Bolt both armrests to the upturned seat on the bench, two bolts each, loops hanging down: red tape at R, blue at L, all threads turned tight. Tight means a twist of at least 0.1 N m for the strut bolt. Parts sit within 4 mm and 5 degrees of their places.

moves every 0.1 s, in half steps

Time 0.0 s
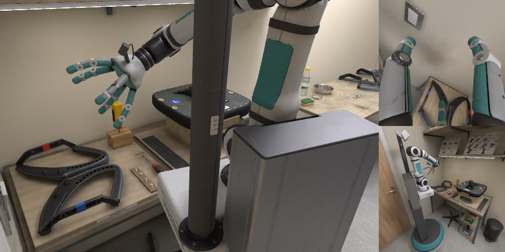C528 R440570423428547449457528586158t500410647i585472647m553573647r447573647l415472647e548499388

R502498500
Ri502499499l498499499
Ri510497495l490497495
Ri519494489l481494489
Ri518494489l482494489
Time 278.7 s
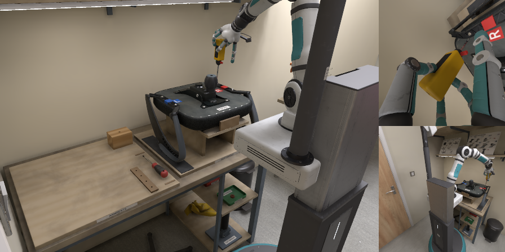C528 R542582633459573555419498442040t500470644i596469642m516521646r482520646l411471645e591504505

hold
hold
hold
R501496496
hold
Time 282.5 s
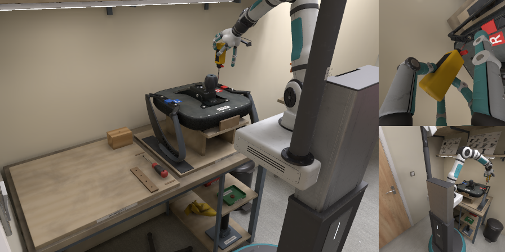C528 R543587635459572556419499442040t500469644i596469642m517520645r483520645l411471645e590505507

hold
hold
R500512498
hold
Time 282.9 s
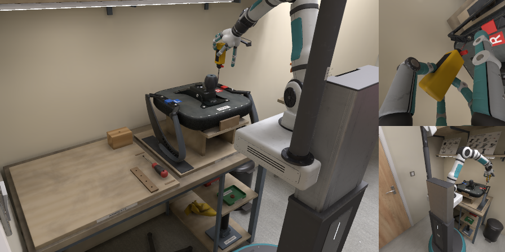C528 R543587635459572556419499442040t500469644i596469642m516520645r483520645l411471645e590505507

R500512498
hold
hold
R500512498
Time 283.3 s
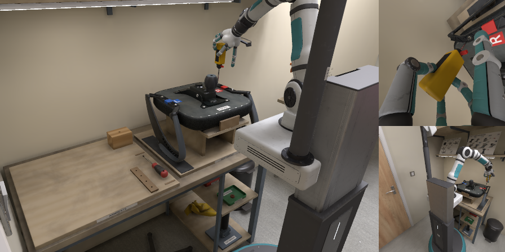C528 R543587635459572556419499442040t500469644i596469642m516520645r483520645l411471645e590505507

hold
R500512498
hold
R500512498
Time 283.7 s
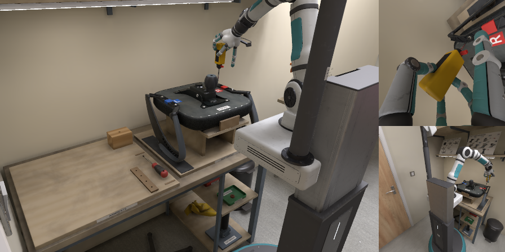C528 R543587635459572556419499442040t500469644i596469642m517520645r483520645l411471645e590505507

hold
R500514498
hold
hold
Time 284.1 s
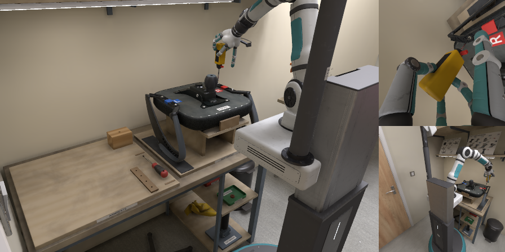C528 R543587635459572556419499442040t500469644i596469642m516520645r483520645l411471645e590505507

hold
hold
Rt499531483m503477490r503476488
R502514498
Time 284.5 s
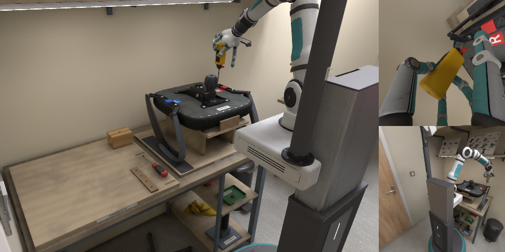C528 R543587634458572555420499441040t500467646i596469642m521516644r488520643l411471645e590505507

Rt499533481m499482492r497476490
hold
Rt500534480m497484493r494477492
hold
hold
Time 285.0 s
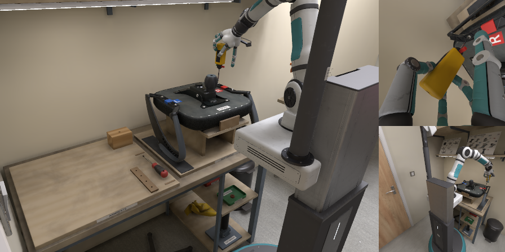C528 R543587634458572555420499440040t500467646i596469642m521516644r488520643l411471645e591505507

R504512503498490500500m496485494r493476492
R504506503498478500500
R504502503498476500500
R504500501500480500500
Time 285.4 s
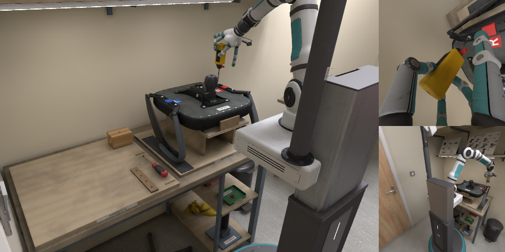C528 R544587635451573548429499430040t500468646i596469642m519519645r484520645l411471645e591506510

R502496498500490500500t500534480m499482492r497475490
R500492498
R500488498500500500500
R503482496
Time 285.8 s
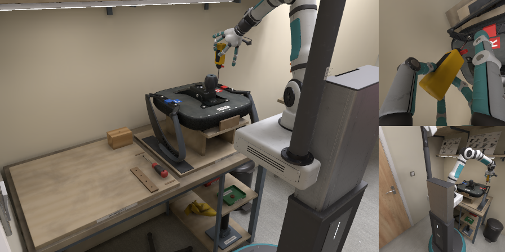C528 R543587635449573546432499427040t500469645i596469642m518520646r483520646l411471645e592507511

R503476495500506500500
R502476492500512500500
R504468482502518498500
R510458469503524496500
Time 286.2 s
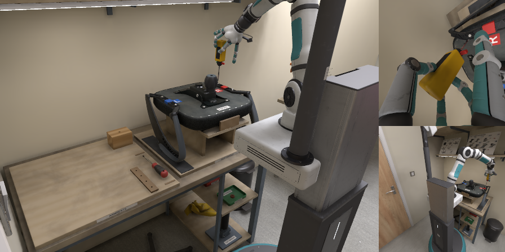C528 R544582633454573550426500432040t500469645i596469642m517520646r483520646l411471645e592505506

R527460446501522496500
R543470427500514498500
R553486419500506500500
R555500421500502500500
